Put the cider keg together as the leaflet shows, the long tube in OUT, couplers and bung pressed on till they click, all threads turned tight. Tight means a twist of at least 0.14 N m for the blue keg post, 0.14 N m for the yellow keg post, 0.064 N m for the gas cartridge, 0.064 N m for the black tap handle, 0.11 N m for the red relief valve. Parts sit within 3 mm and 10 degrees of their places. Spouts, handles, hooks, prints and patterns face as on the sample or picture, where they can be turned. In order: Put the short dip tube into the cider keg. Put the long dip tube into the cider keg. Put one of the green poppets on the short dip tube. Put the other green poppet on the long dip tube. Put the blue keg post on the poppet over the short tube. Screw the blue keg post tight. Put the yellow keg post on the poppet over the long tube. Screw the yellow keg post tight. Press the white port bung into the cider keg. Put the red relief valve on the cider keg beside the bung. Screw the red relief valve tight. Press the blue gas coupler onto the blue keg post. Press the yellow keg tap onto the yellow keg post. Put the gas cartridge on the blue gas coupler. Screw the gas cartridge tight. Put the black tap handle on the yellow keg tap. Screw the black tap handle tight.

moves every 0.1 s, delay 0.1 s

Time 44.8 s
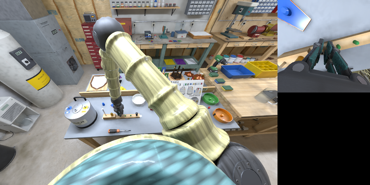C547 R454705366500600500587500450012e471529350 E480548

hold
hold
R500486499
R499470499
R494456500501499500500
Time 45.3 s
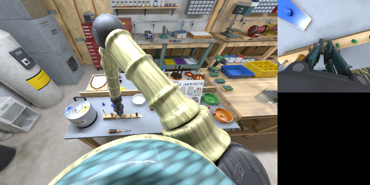C548 R454699365500600500587500450012e473523348 E480548

R488451499500498500500e513459485
R479451499500498500500e512461484
R472453500500498500500e508466481
R468455499499498500500e505470480
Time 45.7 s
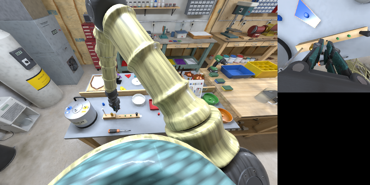C548 R445678365500600501588501453012e476506339 E480548

R467455498499498500500e505473481
R464458498500498500500e502478482
R460464499500497500500e500485485
R455471499e501495495
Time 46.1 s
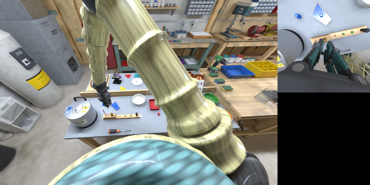C547 R431661365500600501590500456012e477497333 E480548

R451476499499498500500e503503505
R449482499499498500500e500510510
R448487499500498500500e498516514
R446489498500498501500e498522519
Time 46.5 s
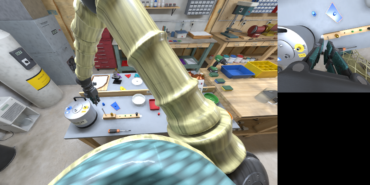C547 R409651365501600500591499459012e477498333 E480548

R445491498500498501500e494526518
R446494499500498501500e491531517
R445497498500498501500e488537518
R445499498500497501500e485541515
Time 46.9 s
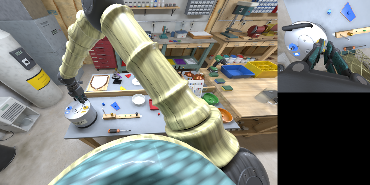C547 R385648364501600500592499461012e474509340 E480548

R446501498e483545513
R448505498501498500500e480549509
R452508499501498501500e479550506
R462509498500498501500e483545504
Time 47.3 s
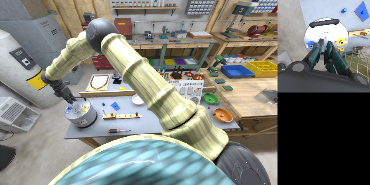C547 R359649363501600500594499465012e464535346 E480548

R473508499e488534501
R486504499e494519501
Re499505501
hold
